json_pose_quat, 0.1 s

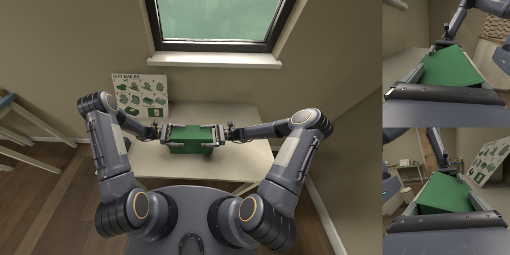R 451 -36 115, -4 99 -9, 100 4 0, 110. L 447 78 114, 4 -100 -9, -100 -4 0, 110. Base. Head 3 54. Camera 47 4 750, 58 4 -81, 6 -100 0
{"right": {"position": [0.451, -0.036, 0.115], "rotation": [0.487, -0.513, -0.532, -0.465], "gripper": 0.110}, "left": {"position": [0.447, 0.078, 0.114], "rotation": [0.468, 0.531, -0.511, 0.487], "gripper": 0.110}, "base": [0.000, 0.000, 0.000], "head": [0.061, 0.943]}

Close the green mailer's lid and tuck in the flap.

{"right": {"position": [0.435, -0.047, 0.112], "rotation": [0.423, -0.558, -0.584, -0.411]}, "left": {"position": [0.427, 0.089, 0.110], "rotation": [0.409, 0.580, -0.560, 0.427]}, "head": [0.060, 0.943]}
